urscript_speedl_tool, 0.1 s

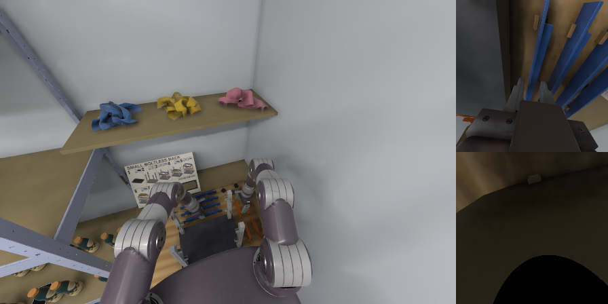R 83 935 480, -21 98 -7, 31 0 -95, 92. L -162 939 418, 25 97 8, -31 0 95, 32. Base. Camera 983, 0 69 72, 100 0 0

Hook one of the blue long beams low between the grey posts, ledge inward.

speedl(in_tool([0.002, 0.001, 0.031, 0.00, 0.00, 0.00]), a=5) # right
rq_move(4) # right
speedl(in_tool([-0.001, 0.001, 0.038, 0.00, 0.00, 0.00]), a=5) # left
rq_move(168) # left
set_base([0.000, 0.000, 0.00])
